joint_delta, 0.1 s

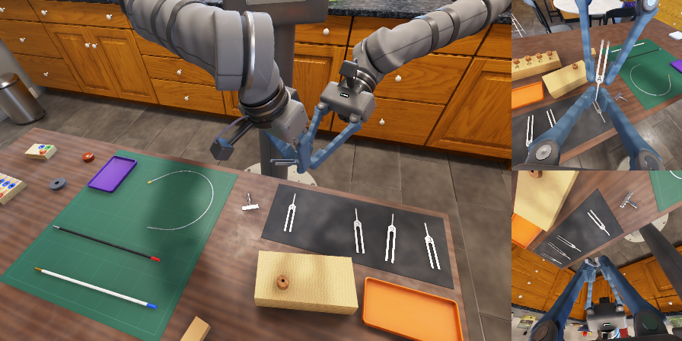R joints 88 10 -86 49 -106 106 -127, 641 -3 188, -17 34 -92, -74 -66 -10, 15. L joints 79 43 -94 110 -151 38 -149, 620 25 166, 59 -59 -54, -75 -66 -10, 3. Camera 991 -71 557, -67 -2 -74, 3 100 -5

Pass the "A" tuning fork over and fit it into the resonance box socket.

R500500500500500500500485 L500500500500500500500518
